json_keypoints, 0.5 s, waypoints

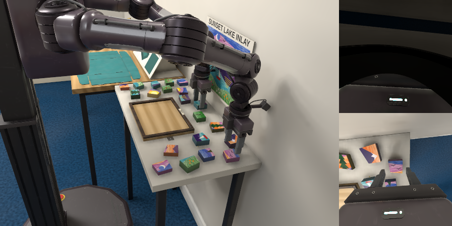R 562 -313 861, 0 0 -100, -2 -100 0, 59. L 595 34 829, 0 0 -100, 0 -100 0, 56. Base. Camera 91 -945 1445, 30 79 -53, 94 -33 4
{"right": {"points": [561.9, -313.7, 980.8, 562.9, -273.9, 860.9, 561.5, -352.8, 860.7]}, "left": {"points": [594.4, 34.3, 949.2, 594.5, -3.9, 829.3, 594.8, 72.1, 829.2]}, "base": [0.0, 0.0, 0.000]}

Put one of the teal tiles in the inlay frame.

{"left": {"points": [594.6, 34.4, 948.1, 594.7, 23.7, 828.1, 594.8, 45.0, 828.1]}, "base": [0.0, 0.0, 0.001]}
